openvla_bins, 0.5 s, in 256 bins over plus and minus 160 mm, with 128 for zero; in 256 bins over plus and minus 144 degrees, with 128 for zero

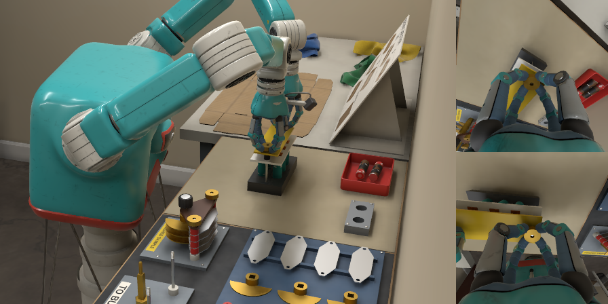R 88 -16 1478, -2 90 43, -84 21 -50, 20, tips 0 -16 122, 17 0 122, 0 17 122, -16 0 122. L 130 -72 1595, -2 90 44, 51 -37 78, 21, tips 0 17 123, 17 0 123, 0 -17 123, -17 0 123. Base. Camera 1536, 1 -90 -43

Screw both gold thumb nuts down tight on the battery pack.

129 128 128 127 179 152 10 128 129 128 127 128 128 128 126 127 129 128 127 128 128 127 127 179 153 12 128 128 128 128 128 128 128 128 128 128 128 128 128 128 128
